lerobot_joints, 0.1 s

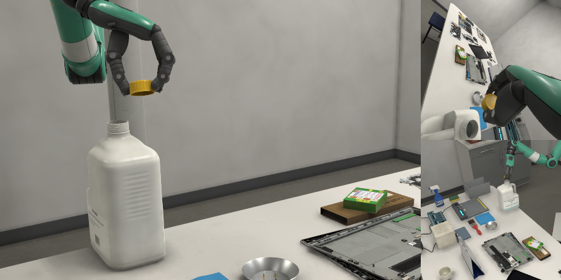R joints -23 29 100 39 -98 -67, 605 371 339, 27 17 -95, -20 97 12, 40, tips 21 26 153, 34 85 155, 9 87 155. Camera 1563 771 461, -94 -26 -23, -26 96 -4
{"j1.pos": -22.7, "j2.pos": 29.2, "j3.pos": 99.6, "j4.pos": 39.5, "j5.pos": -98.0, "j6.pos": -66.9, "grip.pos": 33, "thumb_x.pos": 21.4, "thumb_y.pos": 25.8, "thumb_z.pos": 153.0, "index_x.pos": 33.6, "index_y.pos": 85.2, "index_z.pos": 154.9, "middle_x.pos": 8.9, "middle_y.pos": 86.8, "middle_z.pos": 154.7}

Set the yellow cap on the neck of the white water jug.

{"j1.pos": -19.8, "j2.pos": 32.4, "j3.pos": 95.5, "j4.pos": 41.5, "j5.pos": -102.7, "j6.pos": -72.8, "grip.pos": 21, "thumb_x.pos": 22.2, "thumb_y.pos": 37.3, "thumb_z.pos": 151.0, "index_x.pos": 32.7, "index_y.pos": 78.9, "index_z.pos": 153.6, "middle_x.pos": 8.8, "middle_y.pos": 81.5, "middle_z.pos": 153.2}
